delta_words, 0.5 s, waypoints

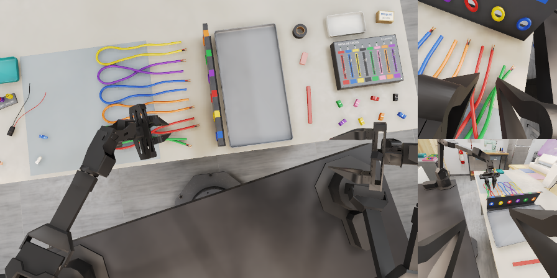R 296 732 19, -89 44 9, -3 -26 96, 66. L -127 922 94, 56 82 14, 23 1 -97, 26. Camera 982, 0 100 7, 100 0 0

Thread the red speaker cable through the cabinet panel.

R right 0 tipaway 0 L right 23 down 48 away 4 cw 2 tipleft 1
